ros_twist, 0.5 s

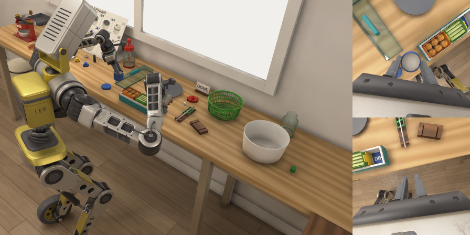R 436 -229 154, 35 10 -93, 29 -96 0, 18. L 440 213 142, 31 -19 -93, -52 -85 0, 48. Base. Camera -325 -1254 1081, 51 62 -60, 81 -59 8

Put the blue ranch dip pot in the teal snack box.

right_twist: {linear: {x: 0.000, y: 0.000, z: 0.000}, angular: {x: 0.00, y: 0.00, z: 0.00}}
right_gripper: {position: 0.018}
left_twist: {linear: {x: 0.055, y: -0.229, z: 0.001}, angular: {x: 0.00, y: 0.00, z: -0.67}}
left_gripper: {position: 0.045}
cmd_vel: {linear: {x: 0.000, y: 0.000}, angular: {z: 0.000}}
